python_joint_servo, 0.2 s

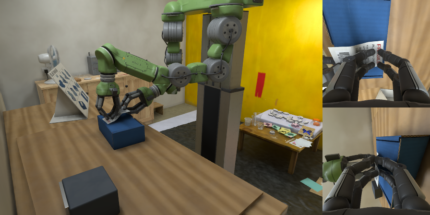R joints -52 -26 32 104 -36 -76 -102, 493 23 123, 95 -1 -31, -31 1 -95, 0, tips 20 -8 147, 18 3 144, -18 9 147, -18 -1 143. L joints -18 10 63 41 54 -142 -106, 574 47 110, 9 1 -100, 100 1 9, 5, tips 18 10 147, 18 -10 146, -18 -10 146, -18 10 146. Torso joints 719. Base. Camera 784 884 442, -46 -82 -34, -87 50 -2
right.servo_j([-0.913, -0.446, 0.560, 1.808, -0.628, -1.323, -1.788])
right.gripper.move(0.000)
right.move_thumb(0.020, -0.008, 0.147)
right.move_index(0.018, 0.003, 0.144)
right.move_middle(-0.018, 0.009, 0.147)
right.move_ring(-0.018, -0.001, 0.143)
left.servo_j([-0.312, 0.180, 1.108, 0.715, 0.936, -2.482, -1.858])
left.gripper.move(0.005)
left.move_thumb(0.018, 0.010, 0.147)
left.move_index(0.018, -0.010, 0.146)
left.move_middle(-0.018, -0.010, 0.146)
left.move_ring(-0.018, 0.010, 0.146)
torso.move(0.719)
base.move(0.000, 0.000, 0.000)

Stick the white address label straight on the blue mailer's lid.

right.move_thumb(0.019, 0.003, 0.141)
right.move_index(0.018, -0.009, 0.138)
right.move_middle(-0.018, -0.010, 0.137)
right.move_ring(-0.018, 0.009, 0.138)
left.servo_j([-0.311, 0.171, 1.071, 0.741, 0.907, -2.441, -1.888])
left.move_thumb(0.018, 0.011, 0.147)
left.move_index(0.018, -0.011, 0.146)
left.move_middle(-0.018, -0.011, 0.147)
left.move_ring(-0.018, 0.011, 0.147)
